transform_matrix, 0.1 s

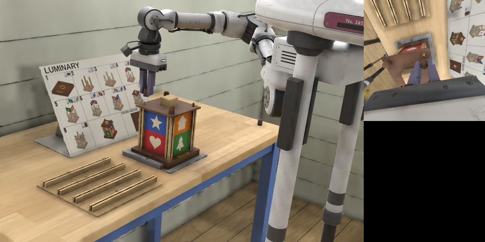R 663 127 1059, 0 1 -100, 99 12 0, 18. Base. Camera -469 1175 1509, 64 -69 -33, -71 -70 7
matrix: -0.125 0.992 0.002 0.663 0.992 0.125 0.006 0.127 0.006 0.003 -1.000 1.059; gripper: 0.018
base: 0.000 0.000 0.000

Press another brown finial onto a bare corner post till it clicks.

matrix: -0.124 0.992 0.002 0.663 0.992 0.124 0.006 0.126 0.006 0.002 -1.000 1.056; gripper: 0.000
